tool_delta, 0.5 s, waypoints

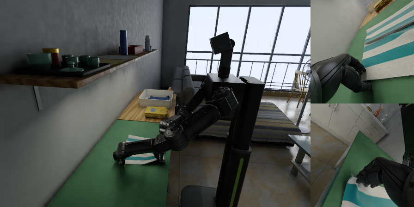R 50 676 860, -1 100 0, -41 0 -91, 0, tips 13 35 106, 19 45 106, 3 46 108, -11 38 102, -24 40 92. L -189 704 867, -5 99 11, 44 12 -89, 30, tips 13 -13 105, 18 -55 105, 3 -57 105, -11 -56 102, -23 -57 92. Base. Camera 1500, 1 35 94, 100 -2 0

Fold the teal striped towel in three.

R499500500502501500500t507547467i494470483m502481489r500501500l500501500 L500492504500500500484t499499500i500509500m500508500r500509500l500510500 B500499500
